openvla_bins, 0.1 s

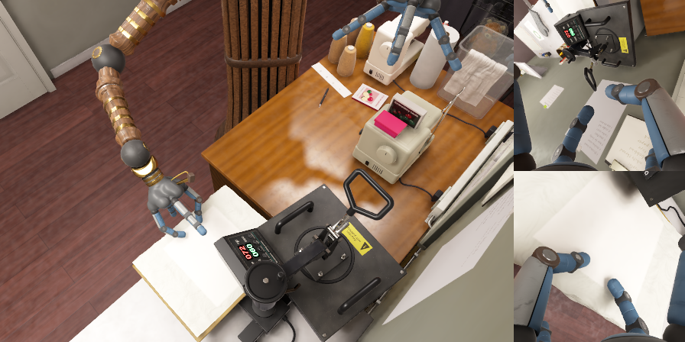R -213 173 1209, 50 80 34, -72 60 -34, 46, tips 0 -33 179, 146 0 158, 0 33 179, -146 0 158. L 332 -278 929, -27 94 21, 25 -14 96, 32, tips 0 26 179, 146 0 157, 0 -26 179, -144 0 160. Camera 2146, 0 -52 -85

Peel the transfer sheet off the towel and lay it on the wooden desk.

127 128 129 128 128 128 60 128 128 128 128 128 128 128 128 128 128 128 128 128 128 128 128 128 128 42 128 128 128 128 128 128 128 128 128 128 128 128
